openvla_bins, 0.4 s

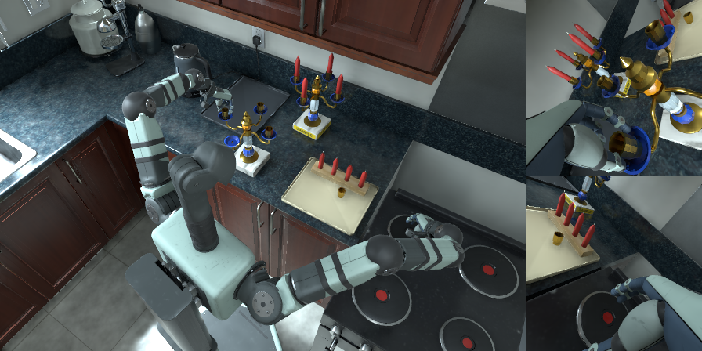R 479 185 1198, -23 55 80, 29 -75 59, 74, tips 12 -4 104, 20 83 105, 5 83 105, -8 34 55. L -148 -251 1432, 0 61 79, -90 35 -27, 7, tips -3 -24 105, 27 -51 106, 5 -38 58, -8 -35 52. Base. Camera 1212, -1 -62 -78

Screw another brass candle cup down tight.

128 128 128 128 128 128 235 128 128 128 128 128 128 128 128 128 128 128 128 128 128 128 128 128 128 64 142 135 128 115 121 128 128 128 128 128 128 128 128 128 128
